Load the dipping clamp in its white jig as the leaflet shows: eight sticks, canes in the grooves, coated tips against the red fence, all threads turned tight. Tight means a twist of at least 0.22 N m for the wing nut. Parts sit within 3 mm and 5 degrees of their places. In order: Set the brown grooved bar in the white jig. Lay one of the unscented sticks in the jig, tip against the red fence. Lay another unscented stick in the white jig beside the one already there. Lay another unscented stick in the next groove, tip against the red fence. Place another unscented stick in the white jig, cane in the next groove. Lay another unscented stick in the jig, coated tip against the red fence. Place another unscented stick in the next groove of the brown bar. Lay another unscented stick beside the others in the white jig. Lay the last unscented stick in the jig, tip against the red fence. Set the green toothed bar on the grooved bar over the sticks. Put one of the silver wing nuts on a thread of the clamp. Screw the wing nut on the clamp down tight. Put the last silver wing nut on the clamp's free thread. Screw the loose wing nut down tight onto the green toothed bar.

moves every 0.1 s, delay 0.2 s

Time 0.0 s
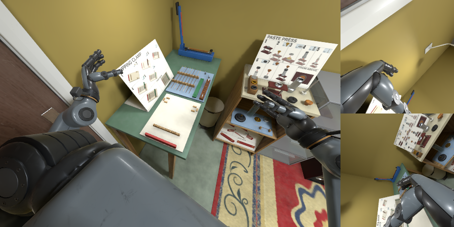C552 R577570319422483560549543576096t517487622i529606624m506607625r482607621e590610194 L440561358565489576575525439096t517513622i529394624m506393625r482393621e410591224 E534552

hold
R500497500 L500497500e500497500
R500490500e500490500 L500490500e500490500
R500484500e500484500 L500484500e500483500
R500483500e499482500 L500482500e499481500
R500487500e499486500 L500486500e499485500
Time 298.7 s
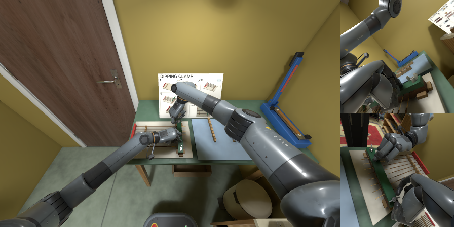C546 R513648375522597513417526451007t517530608i525563609m506544574r487540567e558574303 L512649338558579519425561473000t523456581i524450625m506456575r487460567e412614252 E500546

R498498496500525503500
R500499497500527503500
R503500498500536504500
R504500499500547505500
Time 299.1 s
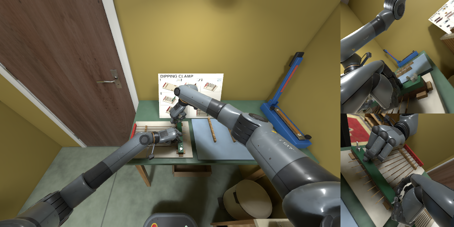C546 R513650375523597507406524475007t517530608i525563609m506544574r487540567e564577301 L512649338558579519425561473000t523456581i524450625m506456575r487460567e412614252 E500546

R505501499501552505500t501500500e522508490
R504502499502551504500e516507491 Li500501499
R503502499503549504500 Li500501499
R502502498503549503500 Li500501499
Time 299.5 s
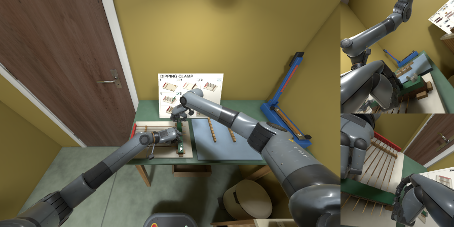C546 R514650375517598493409518537007t517530608i525563609m506544574r487540567e579581295 L512649338558579519425561473000t523456581i524450625m506456575r487460567e412614252 E500546

R502501498504549503500 Li500501499
R502501498504552502500 Li500501499
R501502497504556501500 Li500501499
R500502496505558499500 Li500501499
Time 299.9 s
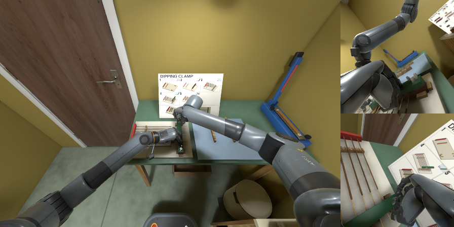C546 R514650375505599490456511589007t517530608i525563609m506544574r487540567e585588289 L512649338558579519425561473000t523456581i524450625m506456575r487460567e412614252 E500546

R500502496505559497500e447512510 Li500501499
R499502496503559497500e437503515 Li500501499
R498502496502559497500e428495516 Li500501499
R497502494500555497500e425486516 Li500501499
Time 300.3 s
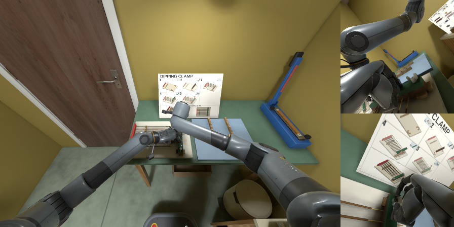C546 R514650374498600496539505592008t517529608i525563609m506544574r487540567e573597287 L512649338558579519425561473000t523456581i524450625m506456575r487460567e412614252 E500546

R497502494499550497500e429471519 Li500501499
R498501493498541498500t502501500e440463519 Li500501499
R500497495499522498500e461471513 Li500501499
R501495497499501499500t502501500 Li500501499
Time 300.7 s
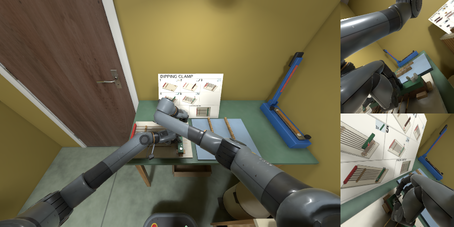C546 R514651373499600499594502535007t516529608i525563609m506544574r487540567e550594292 L512649338558579520425561473000t523456581i524450625m506456575r487460567e412614252 E500546

R502493499499479500500 Li500501499
R503492499499464500500
R503493500499456501500 Li500502499
R503493501498451501500t499500500
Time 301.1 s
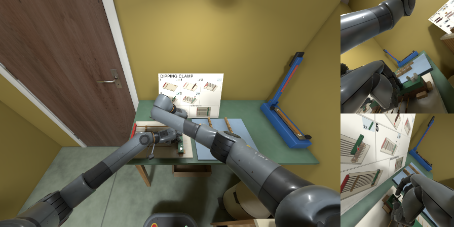C546 R514648374500600500595500530007t518530608i525563609m506544574r487540567e550591294 L513649338558579519425561473000t523456581i524450625m506456575r487460567e412614252 E500546

R503495501497448502500t499499500
R502498501496447502500
R501501501496448502500
R500501502496447502500e523481503
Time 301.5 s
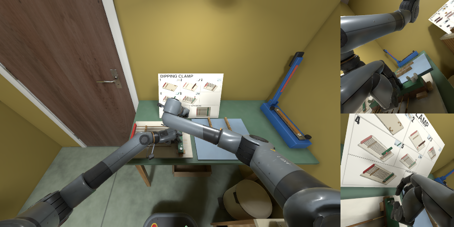C546 R514645374499600497553503585006t518530608i525563609m506544574r487540567e572592291 L512649338558579519425561473000t523456581i524450625m506456575r487460567e412614252 E500546

R500501501495447501500
R500500502495447500500
R499501501496448499500
R499500501496451499500
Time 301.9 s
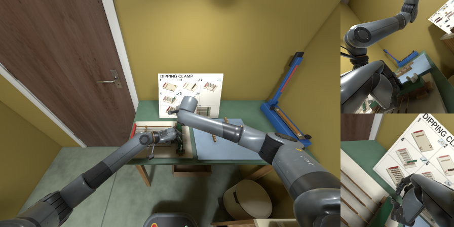C546 R514645374504600491478510597007t518530608i525563609m506544574r487540567e586585290 L512649338558579519425561473000t523456581i524450625m506456575r487460567e412614252 E500546

R499500500496452498500
R497498499497451497500
R496498498498450496500
R497498497499449496500
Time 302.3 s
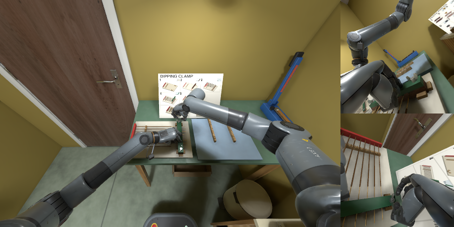C546 R514646375514599492418516555007t518530608i525563609m506544574r487540567e584577295 L512649338558579519425561473000t523456581i524450625m506456575r487460567e412614252 E500546

R494498494500449496500
R492497491501452496500
R491496489501456496500
R492496489500470498500
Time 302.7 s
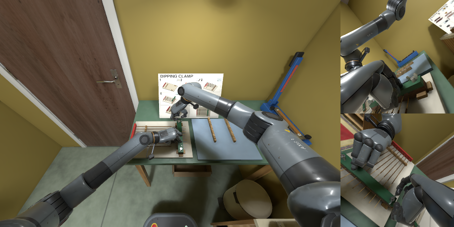C546 R514645376522597505404522484007t518530608i525563609m506544574r487540567e570573301 L512649338558579519425561473000t523456581i524450625m506456575r487460567e412614252 E500546

R492496489500487500500
hold
hold
hold
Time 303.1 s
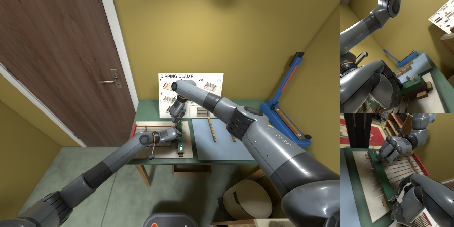C546 R513645376521597514419526447007t518530608i525563609m506544574r487540567e559571303 L513649338558579519425561473000t523456581i524450625m506456575r487460567e412614252 E500546

hold
R493501490501501501500 Li500501499
R494506491501504501500 Li500501499
R497508492 Li500501499
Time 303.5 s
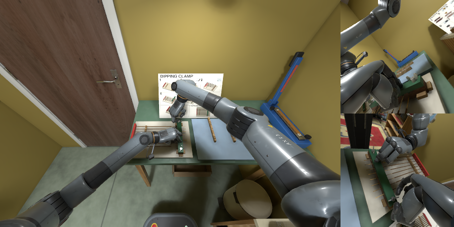C546 R513645376522597514419526447007t518530608i525563609m506544574r487540567e558571303 L512649338558579519425561473000t523456581i524450625m506456575r487460567e412614252 E500546

R497508491500501501500 Li500501499
R491503490500505502500 Li500501499
R495499492501513502500 Li500501499
R501498493501517502500
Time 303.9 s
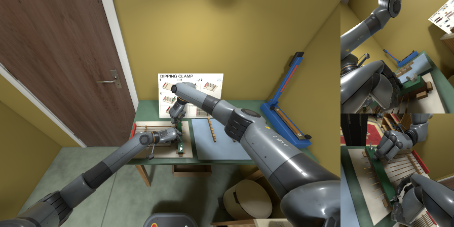C546 R513649376522597512416525452007t518530608i525563609m506544574r487540567e556573303 L512649338558579519425561473000t523456581i524450625m506456575r487460567e412614252 E500546

R501498494501518503500 Li500502499
R498498495500518503500 Li500502499
R499498496500518502500
R503500498500529502500 Li500501499
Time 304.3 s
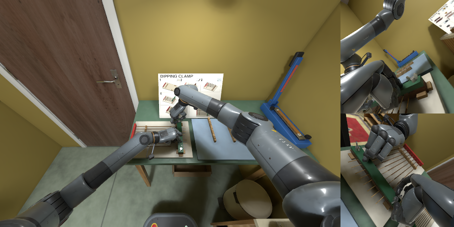C546 R513650375522597507406523474007t518530608i525563609m506544574r487540567e564576301 L512649338558579519425561473000t523456581i524450625m506456575r487460567e411614252 E500546

R504501499500544504500 Li500501499
R505501499501552505500
R504501499502551505500t501501500
R503502499503549504500 Li500501499
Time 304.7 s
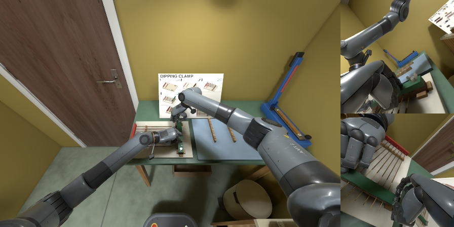C546 R514650375519598496404520519008t517529608i525563609m506544574r487540567e575579297 L513649338558579519425561473000t523456581i524450625m506456575r487460567e412614252 E500546

R502502499504549503500 Li500501499
R502502498504549502500 Li500501499
R502502497504552501500 Li500501499
R502502497504556501500t501502499 Li500501499
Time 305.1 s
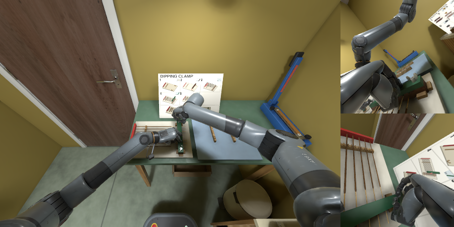C546 R514650375508599490441513580008t517529608i525563609m506544574r487540567e585585290 L512649338558579519425561473000t523456581i524450625m506456575r487460567e412614252 E500546

R500502497505558499500 Li500501499
R499502496505559497500 Li500501499
R499502496504559497500 Li500501499
R498502496502559497500e429494516 Li500501499
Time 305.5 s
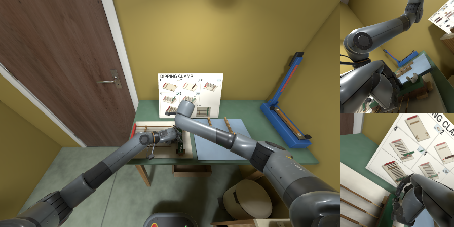C546 R514650375498600493518507598007t517529608i525563609m506544574r487540567e578596287 L512649338558579519425561473000t523456581i524450625m506456575r487460567e411614252 E500546

R497502495500555497500e426483518 Li500501499
R497502494499550497500e430469519 Li500501499
R498501493499541498500e440462519 Li500501499
R501497495499522498500e462470512 Li500501499
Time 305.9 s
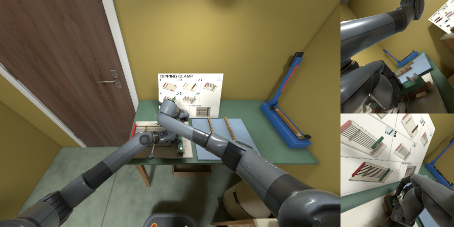C546 R514650374498600499586502551007t517530607i525563609m506544574r487540567e555597290 L512649338558579520425561473000t523456581i524450625m506456575r487460567e412614252 E500546

R502494497499500499500
R503493499499479500500t501500500 Li500502499
R503492500499465500500
R503493500499456501500
